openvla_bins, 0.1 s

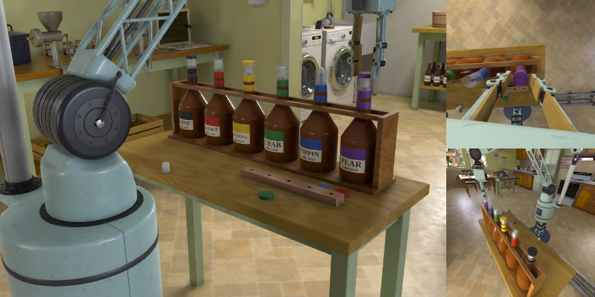R 419 -234 1395, 2 95 31, 57 25 -78, 59. Camera 586, -3 -95 -32

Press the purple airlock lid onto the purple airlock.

128 127 128 128 128 128 87
